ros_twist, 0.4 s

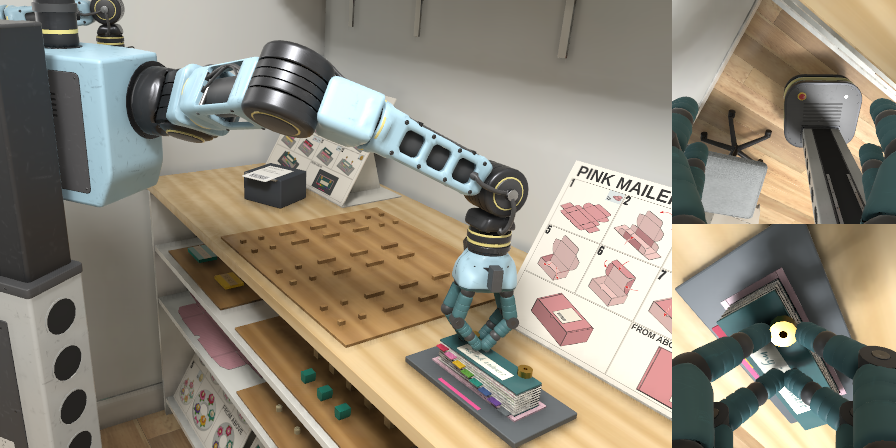R 72 -708 66, -7 -3 -100, 46 -89 -1, 14, tips 18 -15 130, 19 15 131, -19 6 128, -19 -6 128. L 415 222 237, 0 0 -100, 0 -100 0, 112, tips 19 66 131, 19 -66 131, -19 -66 131, -19 66 131. Base. Camera -737 -813 538, 86 35 -36, 39 -92 4

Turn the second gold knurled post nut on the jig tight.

right_twist: {linear: {x: 0.009, y: 0.036, z: 0.000}, angular: {x: -0.01, y: -0.01, z: -2.17}}
right_gripper: {position: 0.000}
right_thumb: {thumb_x: 0.000, thumb_y: 0.000, thumb_z: 0.000}
right_index: {index_x: 0.000, index_y: 0.000, index_z: 0.000}
right_middle: {middle_x: 0.000, middle_y: 0.000, middle_z: 0.000}
right_ring: {ring_x: 0.000, ring_y: 0.000, ring_z: 0.000}
left_twist: {linear: {x: 0.000, y: 0.000, z: 0.000}, angular: {x: 0.00, y: 0.00, z: 0.00}}
left_gripper: {position: 0.112}
left_thumb: {thumb_x: 0.000, thumb_y: 0.000, thumb_z: 0.000}
left_index: {index_x: 0.000, index_y: 0.000, index_z: 0.000}
left_middle: {middle_x: 0.000, middle_y: 0.000, middle_z: 0.000}
left_ring: {ring_x: 0.000, ring_y: 0.000, ring_z: 0.000}
cmd_vel: {linear: {x: 0.000, y: 0.000}, angular: {z: 0.000}}
